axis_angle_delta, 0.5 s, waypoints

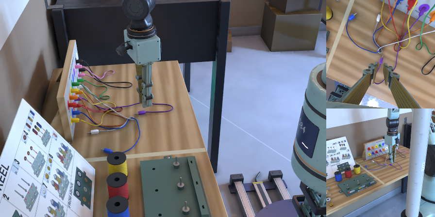R 626 -217 64, 0 0 -100, 31 -95 0, 22. Base. Camera 649 901 766, -6 -83 -56, -100 9 -2

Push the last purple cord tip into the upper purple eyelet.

position: 0.5 0.1 -3.8; rotation: 0.01 -0.03 -1.00 5.7
base: 0.0 0.0 0.0
